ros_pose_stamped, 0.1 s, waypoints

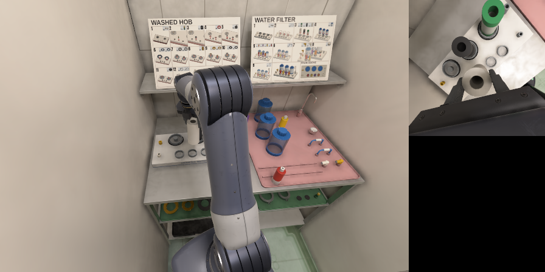R 580 -91 231, 12 -14 -98, -74 -67 1, 57. Base. Camera 15 118 738, 64 -30 -70, -43 -90 0
pose: {position: {x: 0.5802, y: -0.0906, z: 0.2312}, orientation: {x: 0.911, y: -0.402, z: 0.082, w: 0.041}}
gripper: {position: 0.0571}
base: {forward: 0.0000, left: 0.0000, turn_left: 0.000}

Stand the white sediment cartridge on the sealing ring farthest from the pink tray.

pose: {position: {x: 0.6210, y: -0.0583, z: 0.2248}, orientation: {x: 0.913, y: -0.399, z: 0.081, w: 0.035}}
gripper: {position: 0.0474}
